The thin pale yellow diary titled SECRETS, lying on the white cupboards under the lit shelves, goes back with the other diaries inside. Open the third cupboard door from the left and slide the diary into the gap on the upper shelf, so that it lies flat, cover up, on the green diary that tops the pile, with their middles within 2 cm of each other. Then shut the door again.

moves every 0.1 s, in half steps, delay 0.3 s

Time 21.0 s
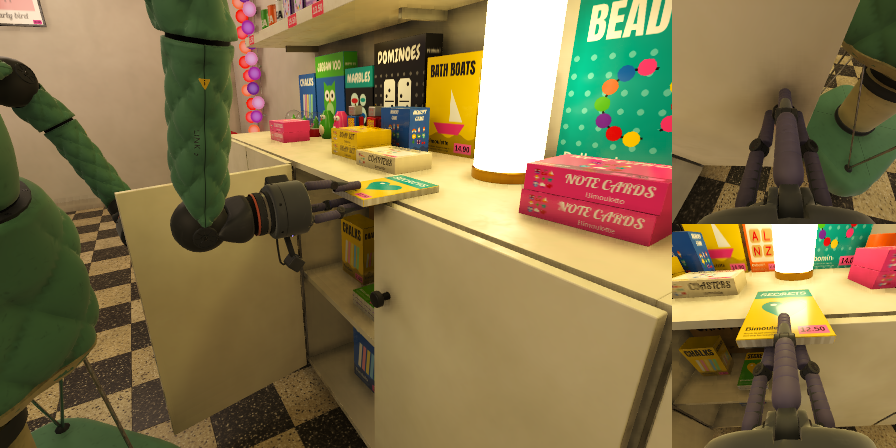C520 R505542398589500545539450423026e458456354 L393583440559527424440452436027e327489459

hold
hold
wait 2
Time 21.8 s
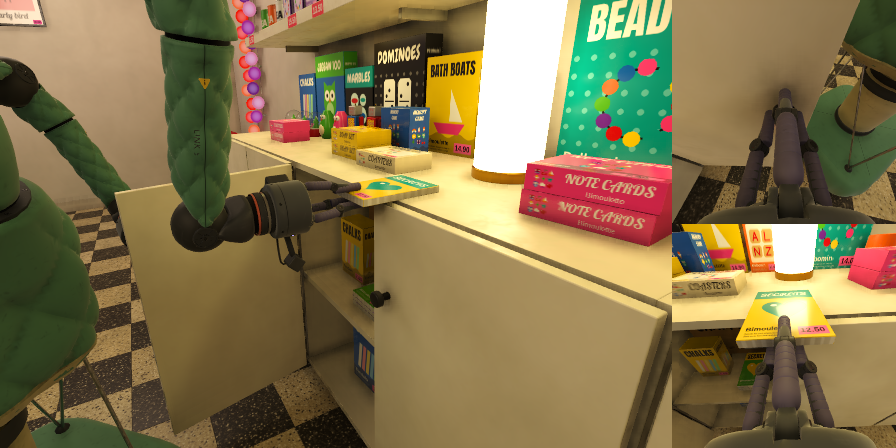C520 R505542398589500545539450423019e458456354 L393583440559527424440452436027e327489459

hold
R495486497497500505500e504476500
R490472497493500512500
R479450493489500521500
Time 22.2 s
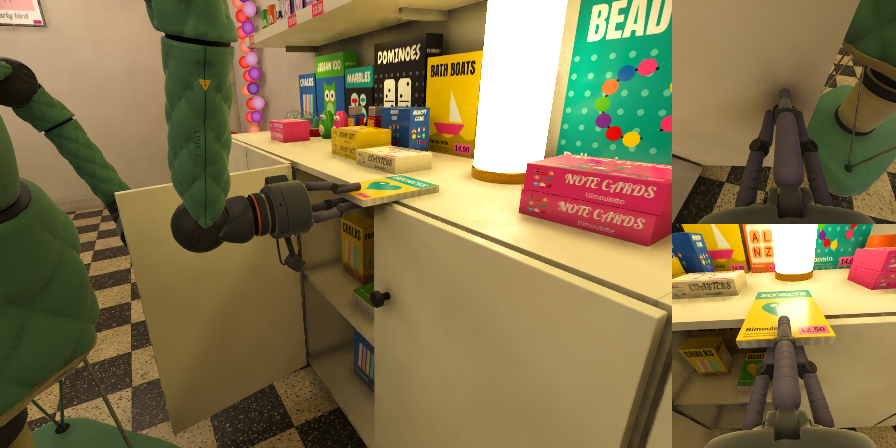C520 R505542398589500545539450423019e458456354 L393583440559527424440452436027e327489459

R462434491485500528500
R430428487485500533500
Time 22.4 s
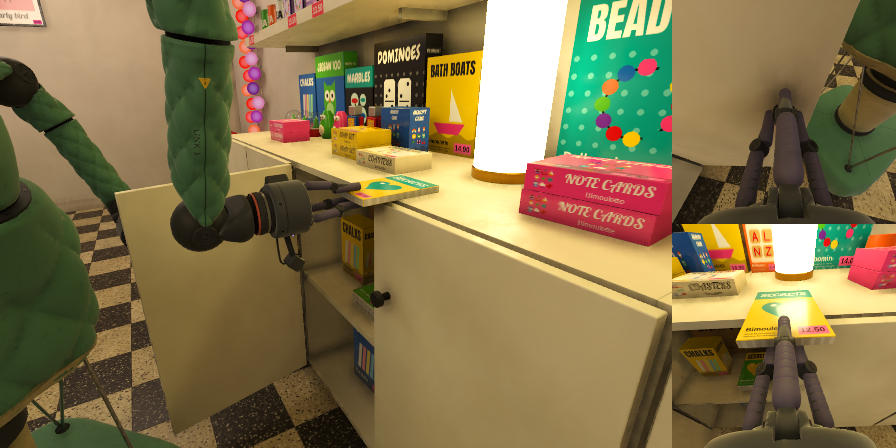C520 R504541398589503545540450423019e458454353 L393583440559527424440452436027e327489459

R398432483483500536500
R375442483482500538500
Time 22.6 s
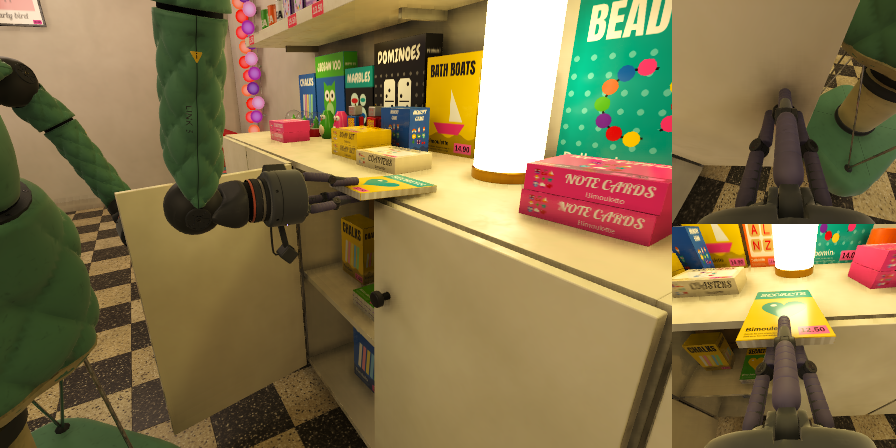C520 R502536397589511545544450425019e456444352 L393583440559527424440452436027e327489459

R369452486480500537500
R379478496483498532500
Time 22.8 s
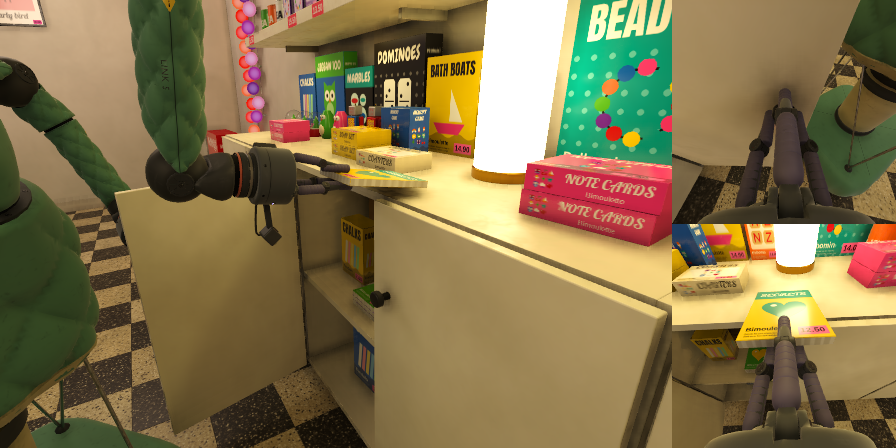C520 R493530396586526544550452428019e449432349 L393583440559527424440452436027e327489459

R396508512488498526500e475466514
R422548535493498517500e513522568
